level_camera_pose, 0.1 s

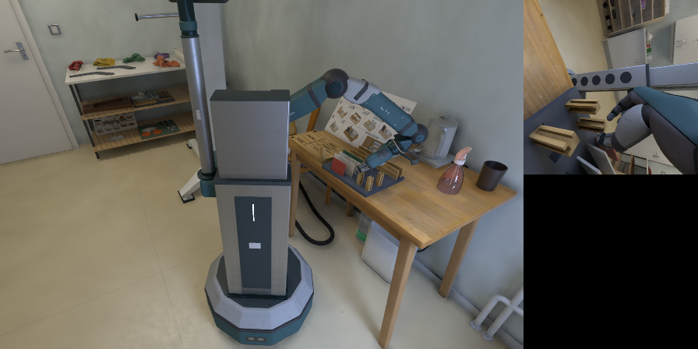R 399 641 978, -30 81 50, -86 0 -51, 16, tips 15 25 124, 15 69 125, 6 43 74. Base. Camera 1475, -1 56 83, 100 2 0
R600660495470581550414500449016t500500500i500500500m500500500 B500500500

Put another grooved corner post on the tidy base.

R600664495470581550414500449016m500500499
